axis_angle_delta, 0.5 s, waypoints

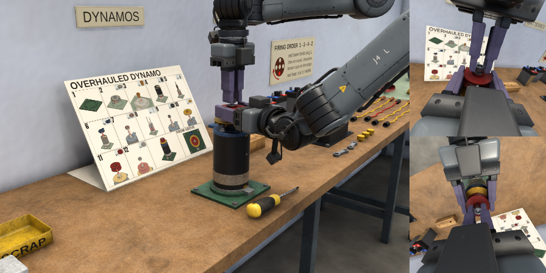R 508 -130 241, 0 0 -100, 78 63 0, 16. L 510 -133 210, 59 -81 0, -81 -59 0, 58. Base. Camera 562 771 427, 1 -95 -30, -100 -1 -1

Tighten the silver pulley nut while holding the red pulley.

right position: 0.0 0.0 0.0; rotation: 0.00 0.00 -1.00 61.9; gripper: 0.0
left position: 0.0 0.0 0.0; gripper: 4.8
base: 0.0 0.0 0.0
